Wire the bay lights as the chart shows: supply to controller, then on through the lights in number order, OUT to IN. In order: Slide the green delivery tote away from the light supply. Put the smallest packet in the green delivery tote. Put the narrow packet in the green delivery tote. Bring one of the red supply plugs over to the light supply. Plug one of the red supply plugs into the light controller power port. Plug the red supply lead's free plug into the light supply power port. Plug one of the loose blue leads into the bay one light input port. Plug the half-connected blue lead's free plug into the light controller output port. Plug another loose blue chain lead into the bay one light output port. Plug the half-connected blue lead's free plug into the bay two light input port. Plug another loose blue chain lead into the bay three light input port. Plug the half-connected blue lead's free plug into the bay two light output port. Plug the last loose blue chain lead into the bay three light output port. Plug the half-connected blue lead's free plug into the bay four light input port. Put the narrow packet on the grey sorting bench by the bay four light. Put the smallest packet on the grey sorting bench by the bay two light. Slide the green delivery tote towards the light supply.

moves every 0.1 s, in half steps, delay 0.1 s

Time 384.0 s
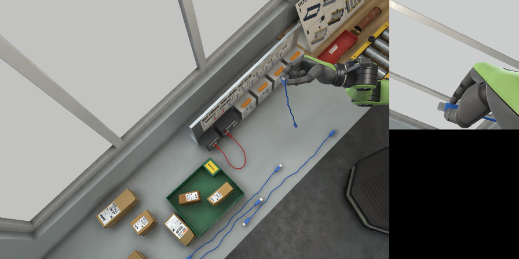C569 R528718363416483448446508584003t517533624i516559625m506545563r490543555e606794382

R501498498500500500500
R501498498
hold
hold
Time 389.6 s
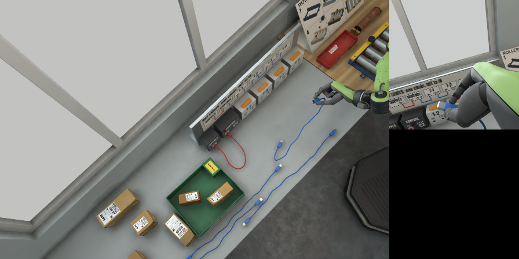C569 R571819389428569489474487596002t517534624i518558625m506545563r490543555e651809431

R541576529506508478500t501514495i501485494
R538576530505510480500t501517494i501483493
R537576531503512479500t501510497i500490496
R535576535502514480500t501509497i501491497
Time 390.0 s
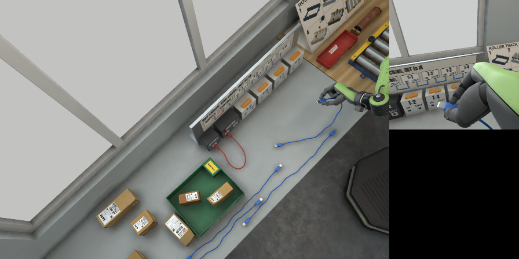C569 R580835396438579497478487597003t517534624i516558625m506545563r490543555e658810433

R535576535502516480500
R534574537501518482500
R533576538501520482500
R529576541500520484500
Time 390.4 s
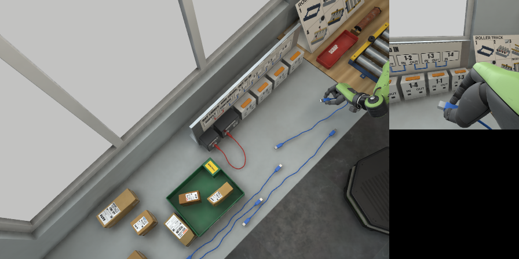C569 R588851404449586504488488599003t518534624i516559625m506545563r490543555e664814432

R527578541500522484500
R522578541499522486500t500510497i502489497
R517578542499522486500
R511578544498522487500t500513496i502487495
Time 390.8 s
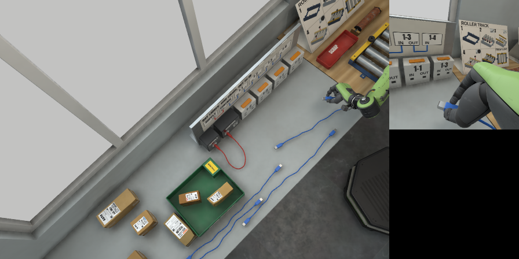C569 R593867413460591510502489599003t518534624i516559626m506545563r490543555e669821428

R503580546497522489500t500515495i502485494
R490578548497522493500t500517494i503483493
R479574548496520495500t500519493i503481492
R466566545496518500500t501521492i504479491
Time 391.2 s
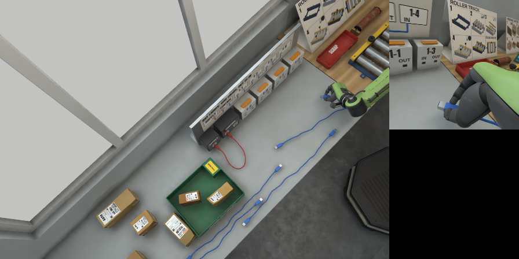C569 R593884423469594514517491598003t518534624i516558625m506545563r490543555e668827422

R459556541495516501500
R457542533495514504500
R462528524494510506500
R466518517496506507500
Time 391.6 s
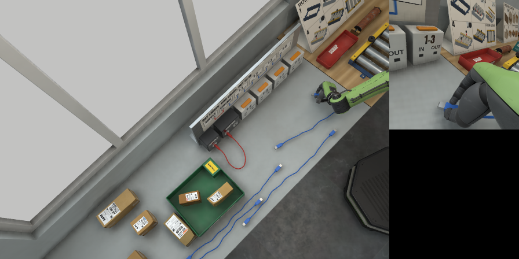C569 R585895430469594514527495596002t518534624i516558625m506545563r490543555e661831416

R470514515497504505500
R472510511497504505500
R472510511497506505500t499514496i502486495
R472510511496506507500t499509497i501491497
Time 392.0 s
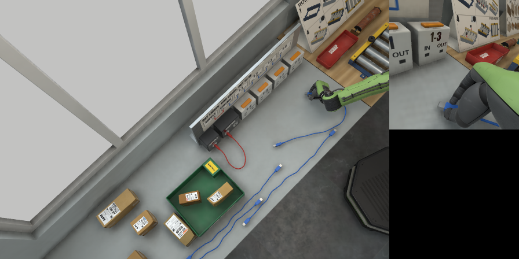C569 R579898433466593512531499595002t518534624i516558625m506545563r490543555e656831412

R472508509496504507500
R477508507497502505500
R481506505496502502500
R489504503499502502500
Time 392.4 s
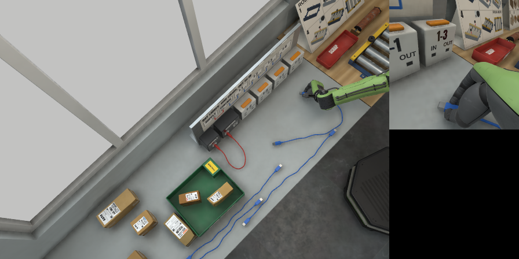C569 R574900435463592510534503594003t517533624i516558625m506545563r490543555e652831410

Rt500512497i502489496
Rt500514496i502486495
R499502502500500500500t501517494i503485494
Rt501514496i502488496
